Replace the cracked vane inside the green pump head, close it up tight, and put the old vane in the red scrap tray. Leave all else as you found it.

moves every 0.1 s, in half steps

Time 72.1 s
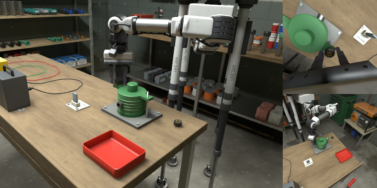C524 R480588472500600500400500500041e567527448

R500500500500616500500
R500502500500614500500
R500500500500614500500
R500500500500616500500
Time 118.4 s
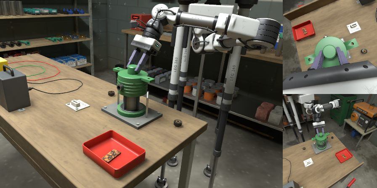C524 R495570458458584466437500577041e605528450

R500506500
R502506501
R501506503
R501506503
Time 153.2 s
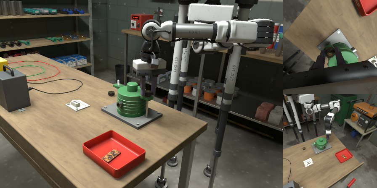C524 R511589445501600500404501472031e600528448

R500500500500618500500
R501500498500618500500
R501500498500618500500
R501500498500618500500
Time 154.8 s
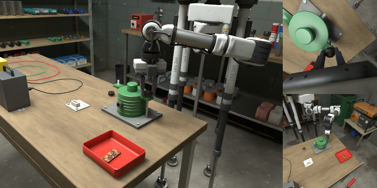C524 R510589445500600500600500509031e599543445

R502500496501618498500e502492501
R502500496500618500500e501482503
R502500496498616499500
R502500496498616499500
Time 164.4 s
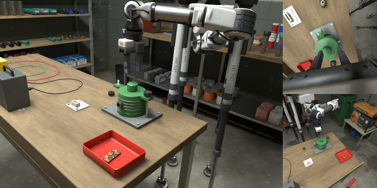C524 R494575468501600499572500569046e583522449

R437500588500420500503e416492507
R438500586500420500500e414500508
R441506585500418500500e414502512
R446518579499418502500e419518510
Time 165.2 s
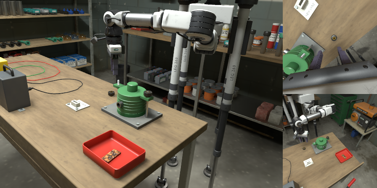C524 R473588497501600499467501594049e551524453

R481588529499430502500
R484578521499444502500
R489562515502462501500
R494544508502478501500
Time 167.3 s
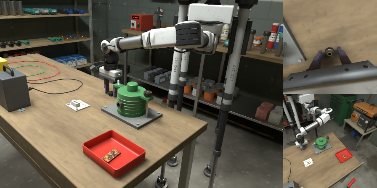C524 R469616501501600500426501567049e542533455

R500500500500500500472
hold
hold
hold
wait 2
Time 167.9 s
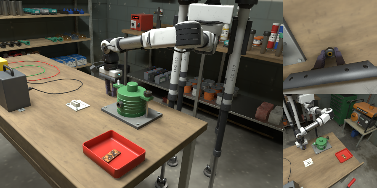C524 R469616501501600500426501567029e542533455

hold
hold
R501492498
R501482498500498500490
R502466496500490500500
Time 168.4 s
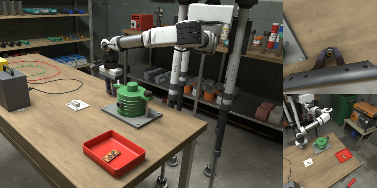C524 R469613501501600500425501566029e542533454

R504448491500478500500
R508430482500458500500
R509418474498438499500e534458497
R513410464498420499500e539476491
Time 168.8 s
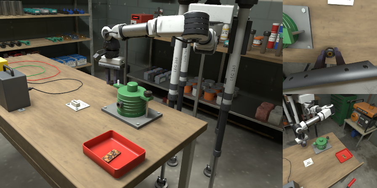C524 R471598497501600500407501537029e547525454

R515410456498408499500e542498484
R521418446500404500500e547490488
R523426438500402500500e547494488
R526434431498404499500e551488489
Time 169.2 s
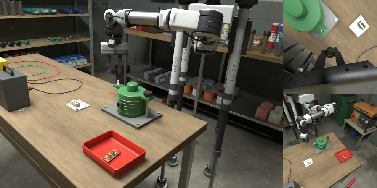C524 R475581485500600500405500469029e557523452

R526444426499406497500
R523458433501420498500
R519472447500436500500
R513488466500458500500
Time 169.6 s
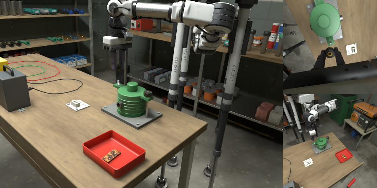C524 R480573473501600500434500425029e566518451

R508500482498478499500
R503506493498492499500
R501506498
hold
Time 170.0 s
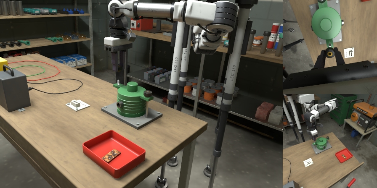C524 R481574471501600499439500421029e568517452

hold
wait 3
R500506500
R500512500
R500522500
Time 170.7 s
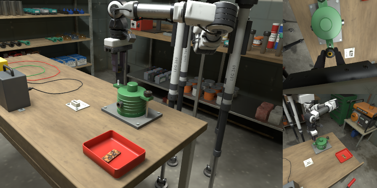C524 R481576471501600499438500421029e568518451

R498530499
R498534499502500501500
R500534500
R500528500
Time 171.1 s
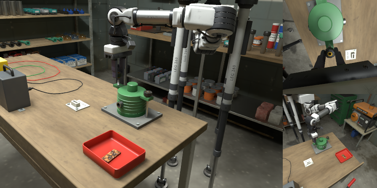C524 R481582471501600500438501421029e567520450

R500520500
R500512500
R500508500
hold
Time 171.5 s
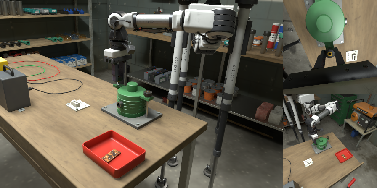C524 R481585471501600500438501421029e567522450

hold
hold
R500504500
R500508500
R500512500e500512496
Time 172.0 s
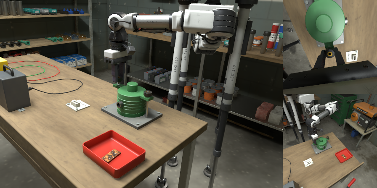C524 R481586471501600500438501421029e567522450

R500514500
R500512500
R500510500500506500500
R498506499500544500500
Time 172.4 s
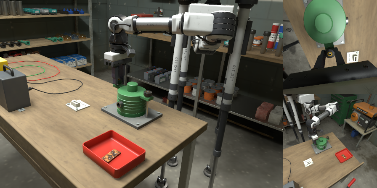C524 R481588471501600500437501422029e567524449

R498506499500588500500
R499506497500614500500
R499506497502618501500
R499504497502618501500
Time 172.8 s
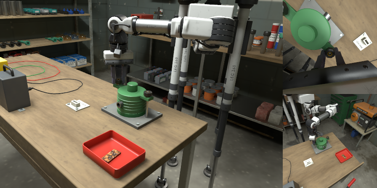C524 R481588471501600500402501481029e566529448

R499504497501618503500
R499504497502620501500e500536491
R499504497502620501500
R499504497502618501500
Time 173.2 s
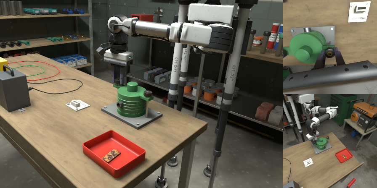C524 R480588472501600499420501560029e566534446

R499504497502618501500
R499504497502618501500
R499504497502618501500
R499504497502618501500
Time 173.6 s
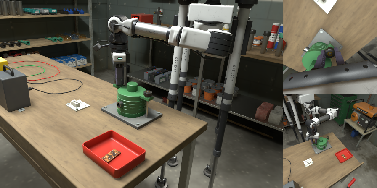C524 R480588472501600499490501600029e565538445

R499504497503620499500
R499504497503620499500
R499504497503618499500e497528497
R500504496503618499500
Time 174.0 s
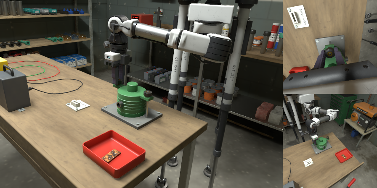C524 R480589472500600499567500574029e565542445

R499504497503618499500
R499504497503618499500e502490501
R499504497501620498500
R499504497500620500500
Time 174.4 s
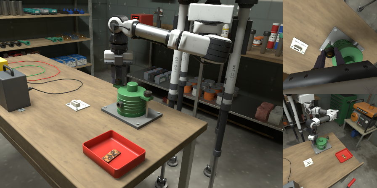C524 R480589472500600500600500500029e565543445

R500504496500618500500
R500504496500618500500
R499504497500618500500e502492501
R499504497500618500500e504480502
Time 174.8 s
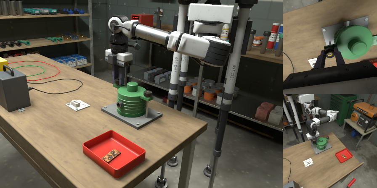C524 R480589472500600500567500426029e565544445

R499504497500612500512
R500504496500574500500
hold
hold
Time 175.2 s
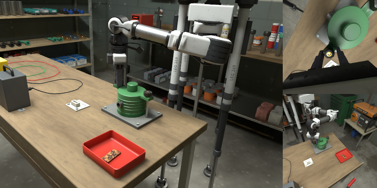C524 R480589471500600500520500402041e565543445

R499500502500494500500
R499500502500454500500
R500500500500412500500
R500498500500388500500
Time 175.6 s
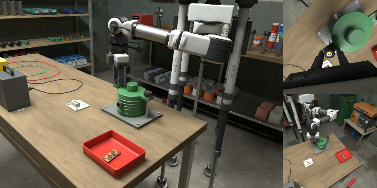C524 R480589471500600500549500413041e565542445

R500498500501384498500
R500500500501382498500
R500500500500382500500
R500498500498382499500
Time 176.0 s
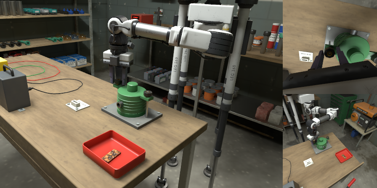C524 R480589471501600500597499478041e566537446

R499498502500384500500
R500500500500384500500
R500500500500382500500
R500500500500382500500
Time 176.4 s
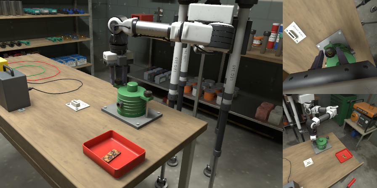C524 R480589471501600500582500557041e566532447

R500500500500382500500
R500500500500384500500
R500498500500384500500
R500500500501382498500
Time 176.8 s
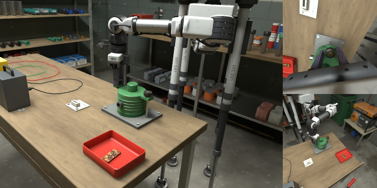C524 R480589471500600500513500599041e567526448

R500498500501382498500e498492504
R500500500498382499500e498506499
R500500500498384499500
R500500500498384499500e499494502
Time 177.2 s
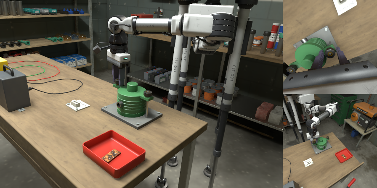C524 R480589471501600500435501576041e567524449

R500498500500382500500e501502498
R499500502500382500500
R500500500500382500500e501504498
R500498500498382499500e498506499
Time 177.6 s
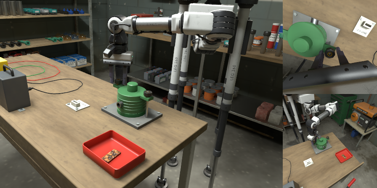C524 R480588471500600500400500503041e567524449

R500500500500382500500
R500500500499384497500
R500498500501392498500
R500498500500430500500
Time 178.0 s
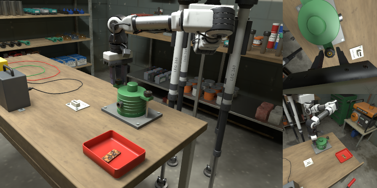C524 R480588471501600500429501430041e567520451

R500500500500470500500
hold
R500500500500500500480
hold
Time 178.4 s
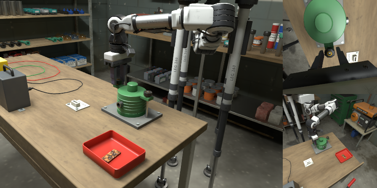C524 R480588471501600500439501421041e567518451

hold
hold
hold
hold
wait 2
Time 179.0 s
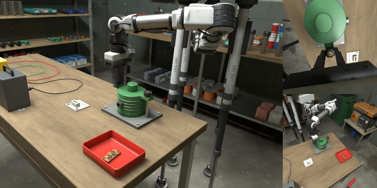C524 R481588471501600500439501421030e567518451

R498500499500546500500
R498500499500592500500
R499500497499616502500
R499500497501618503500e500542485
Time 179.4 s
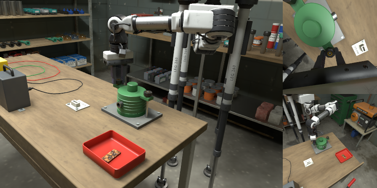C524 R481588471501600500408501461030e567522450

R499500497502618501500
R499500497502618501500
R499500497499618502500
R501500498499618502500
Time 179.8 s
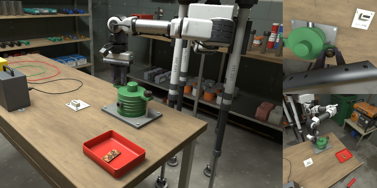C524 R480588471501600500409501542030e566529447

R501500498501618503500
R502500496502618501500
R502500496502620501500
R502500496502618501500
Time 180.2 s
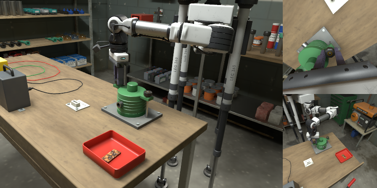C524 R480588472501600500471501596030e566534446

R500500496502618501500
R502500496500618500500
R500500496500618500500
R502500496500618500500e497526497
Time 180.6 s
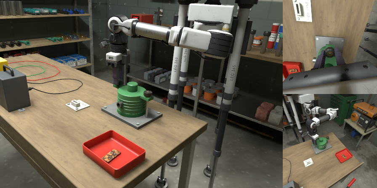C524 R480588472501600500551500586030e565539445

R501500494500618500500
R501500494500618500500
R501500494500618500500
R501500494500618500500
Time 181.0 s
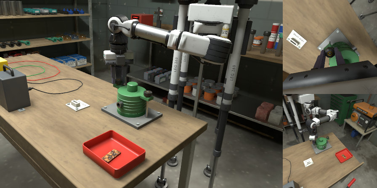C524 R480589472501600500598499520030e565543445

R501500494500618500500e506486501
R501500494499618502500
R501500494499618502500
R501500494500618500500
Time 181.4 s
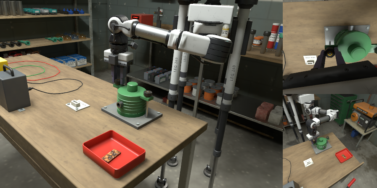C524 R480589472501600500581500441030e565543445

R501500494500618500500
R501500494499610502511
R501500494499572502500
hold
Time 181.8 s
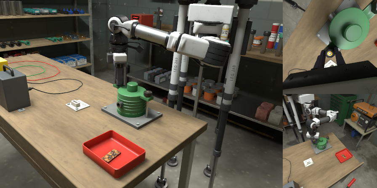C524 R480589471501600500522500403035e565545445

hold
R500500500500494500500
R499500502500454500500
R500500500500412500500
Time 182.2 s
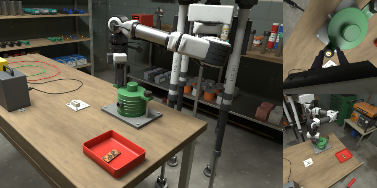C524 R480589471500600500532500405041e565545445

R500500500500388500500
R502500501500384500500
R499500502500382500500
R500500500500382500500
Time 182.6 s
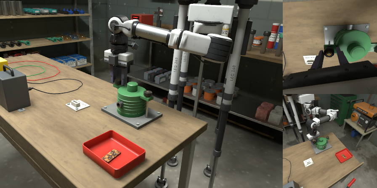C524 R481589471500600499591500458041e566541445

R500500500501382498500
R500500500500382500500e504484502
R499500502500384500500
R499500502500384500500
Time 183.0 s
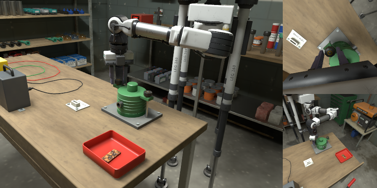C524 R481589471501600500592500539041e566537446

R500500500500382500500
R500500500500382500500
R500500500500382500500
R500498500500384500500
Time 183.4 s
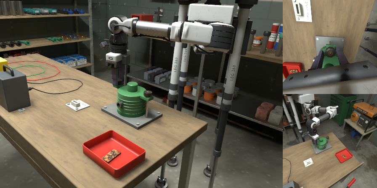C524 R480589471500600500533500594041e567532447

R500500500500384500500e502478505
R501500503500382500500
R499500502500382500500
R500500500499382497500
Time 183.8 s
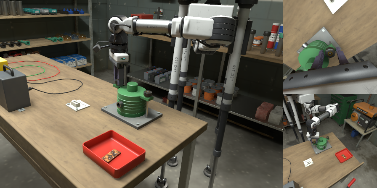C524 R481589471500600500452500588041e567527448

R500500500501384498500e499482506
R500500500500384500500e501506498
R500500500500382500500
R500500500498382499500e498490504
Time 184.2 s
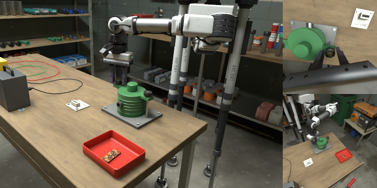C524 R481589471500600500403500524041e567525449

R500500500498382499500e500500500
R500500500500384500500
R500500500501384498500e499484506
R500500500499390497500
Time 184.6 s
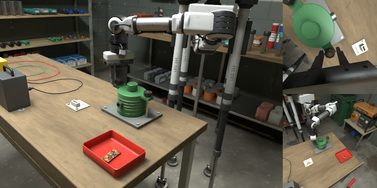C524 R481589471501600500417501444041e567522449

R499500502498428499500
R500500500
R500500500500496500500
R500500500500500500480
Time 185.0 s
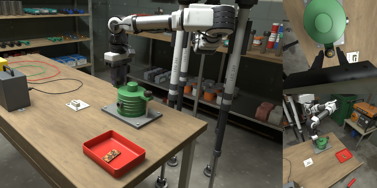C524 R481589471501600500439500421041e567520451

R500500500
hold
hold
hold
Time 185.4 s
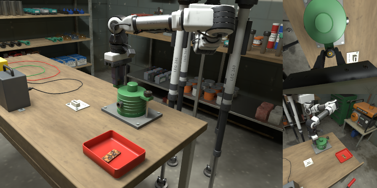C524 R481589471501600500439500421030e567520451

hold
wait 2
R500500500502546501500
R501500498502592501500
R501500498502616501500
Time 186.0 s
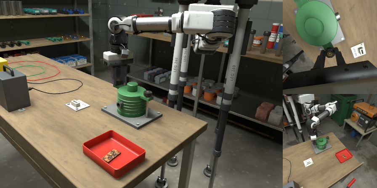C524 R481589471501600500412501452030e567522450

R499500497500618500500
R499500497500618500500
R499500497502616501500
R501500498502616501500e500536489
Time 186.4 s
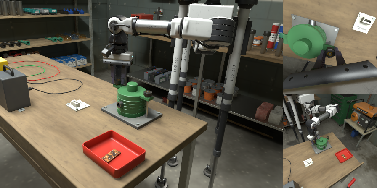C524 R480589471501600500406501533030e566528448

R501500498502618501500
R502498496501618503500
R500498496501616503500
R500498496502616501500
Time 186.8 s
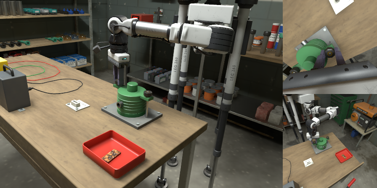C524 R480589472501600500461501592030e566534446

R500498496500618500500
R502498496502618501500
R502498496502616501500
R502498496502616501500
